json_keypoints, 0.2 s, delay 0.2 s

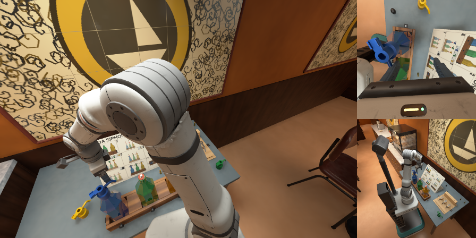R 367 351 1034, 0 1 -100, 93 36 1, 85. Base. Camera 5 126 1578, 73 -21 -65, -28 -96 0
{"arm": {"points": [366.0, 350.0, 1154.1, 317.6, 332.5, 1033.7, 415.5, 370.0, 1034.5]}, "base": [0.0, 0.0, 0.000]}

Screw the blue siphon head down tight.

{"arm": {"points": [312.2, 344.5, 1152.9, 263.9, 326.4, 1032.5, 361.8, 364.1, 1033.2]}, "base": [0.3, 0.0, 0.000]}
